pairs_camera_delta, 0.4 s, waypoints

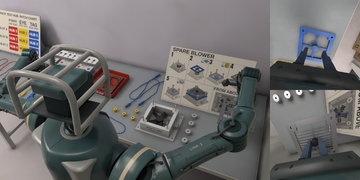R 455 99 1084, 7 74 67, 43 -63 65, 22. L -541 -32 1440, 8 74 67, -44 63 -65, 48. Base. Camera 968, -7 -75 -66

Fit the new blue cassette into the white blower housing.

R: position x=+0 y=+0 z=+0 grip=-9 | L: position x=-4 y=+37 z=+38 rotation rx=-0.3 ry=+0.1 rz=-0.1 | base forward=+0 left=+0 turn_left=+0.0
